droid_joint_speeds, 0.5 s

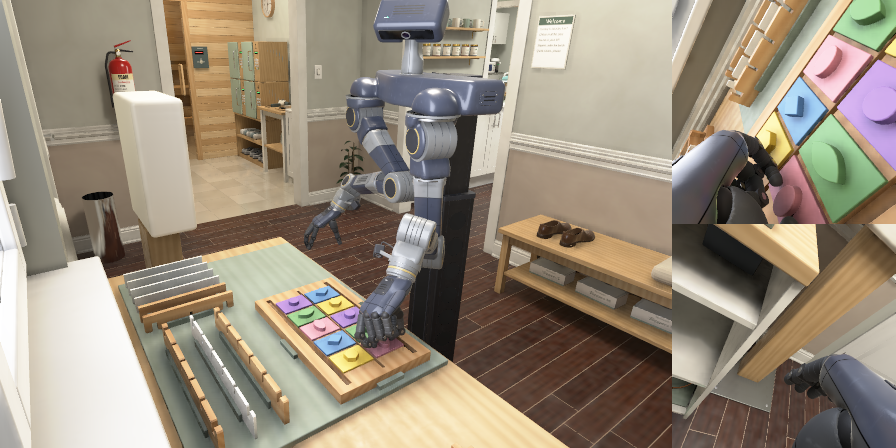R joints 84 -50 -3 122 36 -70 -94, 211 -240 786, 0 0 -100, 100 0 0, 96, tips 15 -12 123, 21 106 124, 4 106 125, -13 107 122, -28 104 102. L joints 91 5 -37 114 14 -78 -43, 325 499 899, -7 31 -95, -97 -24 0, 17, tips 17 -24 107, 17 -69 108, 6 -44 70, -10 -41 62, -22 -40 56. Torso joints 623. Base. Camera 656 1145 1448, -31 -87 -37, -94 33 1

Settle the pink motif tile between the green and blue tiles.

[0.00, 0.00, 0.00, 0.00, 0.00, 0.00, 0.00, 0.00, 0.000, 0.000, 0.000, 0.000, 0.000, 0.000, 0.000, 0.000, 0.000, 0.000, 0.000, 0.000, 0.000, 0.000, 0.000, -0.01, 0.03, 0.00, 0.03, 0.01, -0.05, 0.03, 0.82, 0.000, 0.000, 0.000, 0.000, 0.000, 0.000, 0.000, 0.000, 0.003, 0.000, 0.000, 0.007, -0.001, 0.000, 0.004, 0.000, 0.000, 0.000, 0.000]
